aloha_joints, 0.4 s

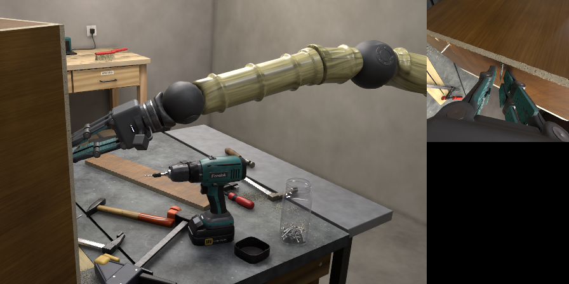R joints 105 16 30 30 98 18 -38, 1250 -417 1209, 90 -23 -38, 37 -9 92, 18. Torso joints 707. Camera 1411 517 1551, -42 -84 -33, -90 43 4
[1.838, 0.279, 0.527, 0.532, 1.707, 0.319, -0.656, 0.16, 0.707]

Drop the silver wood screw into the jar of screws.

[1.836, 0.276, 0.528, 0.528, 1.708, 0.321, -0.656, 0.00, 0.707]
